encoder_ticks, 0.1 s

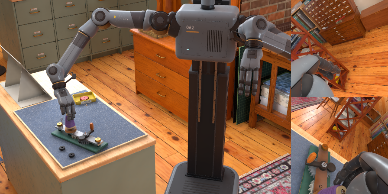R joints 36 98 -93 69 2 50 61, 440 -594 135, 1 -2 -100, 73 69 -1, 25, tips 17 25 123, 25 66 124, 6 67 124, -14 43 57. L joints 42 65 -19 130 58 -97 54, 558 215 433, 0 1 -100, -100 1 0, 96, tips 17 13 122, 29 -106 123, 6 -107 125, -18 -107 121. Torso joints 722. Base. Camera 1977 252 1094, -85 -26 -45, -27 96 -3
2459,3160,995,2832,2070,2613,2745,25,17,25,123,25,66,124,6,67,124,-14,43,57,2522,2784,1835,3524,2708,940,2661,96,17,13,122,29,-106,123,6,-107,125,-18,-107,121,722,0,0,2048

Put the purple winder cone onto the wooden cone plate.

2454,3151,996,2825,2075,2611,2739,11,18,37,120,24,60,123,6,60,122,-13,43,57,2524,2783,1833,3523,2708,939,2661,96,17,13,122,29,-106,123,6,-107,125,-18,-107,121,722,0,0,2048
